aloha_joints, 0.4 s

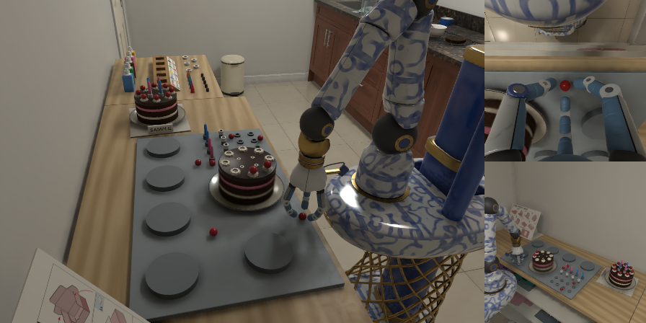R joints 6 4 22 142 -2 35 -43, 320 73 42, 0 0 -100, 49 87 0, 32, tips 0 -24 146, 21 12 147, -21 12 147. Torso joints 494. Base. Camera 631 716 645, -19 -82 -55, -98 21 2
[0.103, 0.062, 0.387, 2.479, -0.043, 0.606, -0.744, 0.22, 0.000, -0.024, 0.146, 0.021, 0.012, 0.147, -0.021, 0.012, 0.147, 0.494, 0.000, 0.000, 0.000]

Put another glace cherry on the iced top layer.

[0.094, 0.106, 0.382, 2.491, -0.078, 0.552, -0.710, 0.16, 0.000, -0.019, 0.146, 0.016, 0.010, 0.147, -0.017, 0.010, 0.147, 0.494, 0.000, 0.000, 0.000]
